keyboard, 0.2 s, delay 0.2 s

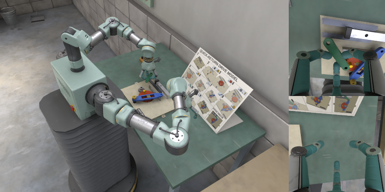R 222 923 796, 33 94 6, 0 7 -100, 75, tips 0 -46 147, 39 23 146, -39 22 146. L 16 986 1186, -1 100 0, 92 1 -40, 27, tips 0 22 132, 18 -12 131, -18 -11 132. Base. Camera 1057, -1 70 72, 100 1 0

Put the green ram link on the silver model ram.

L> d26 f3 s27 q7 x15
